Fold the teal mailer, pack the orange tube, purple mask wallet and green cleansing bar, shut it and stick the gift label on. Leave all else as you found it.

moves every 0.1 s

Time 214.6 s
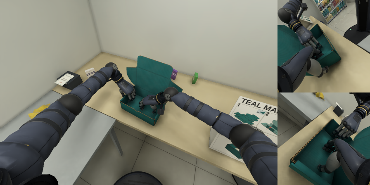C549 R514658349500600501409499541059t511509623i520583625m504582625r487583621l473585609e592602286 L481652367501600500416501554022t515472624i522435625m504435624r488433621l473432609e432593314 E506549

L501470505498500498500m500498501
L499467507497500496500
L493472509496500495500
L490483510496500496500
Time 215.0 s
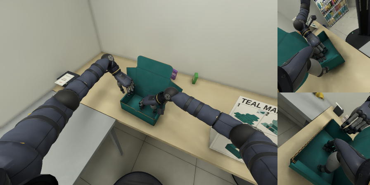C549 R514658349500600501409499541059t511509623i520583625m504582625r487583621l473585609e592602286 L479637369507600496416508554025t515473625i521433626m504433625r488433622l473431609e430589316 E506549

L491496509
L494506507499500499500
L497510504499500499500
L500511503
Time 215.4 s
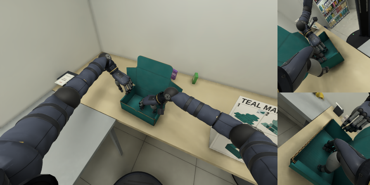C549 R514658349500600501409499541059t511509623i520583625m504582625r487583621l473585609e592602286 L477638371510599494416511553024t515473625i521434625m504434624r488433622l473431609e432587317 E506549

L500515503
L500517503m500499501
Lm500498502
Li500498501
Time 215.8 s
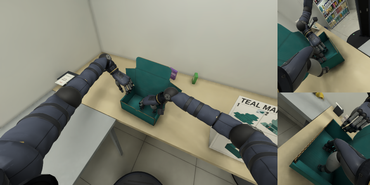C549 R514658350500600502409499541059t511510623i520584625m504583625r487583621l473585609e592602287 L477638371511599494417512554023t515473625i521435625m504435623r488433622l473431609e433587318 E506549

Lm500497503
hold
Li500497501
L499513503t500507500i500490501m500489504r499493500l500494500
L499506503t500511499i500483500m500482503r499489500l500489500
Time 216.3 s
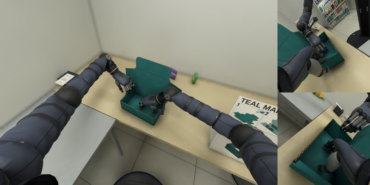C549 R514658350500600502409499541059t511510623i520584625m504583625r487583621l473585609e592602286 L477638371511599494417512554025t515474625i521433625m504434624r488432622l473430610e433587318 E506549

L499499503t500510500i500482500m500481503
L500492502i500492500m500481503
L501488503i500501500m500499499
L501493503i500505500m500506499
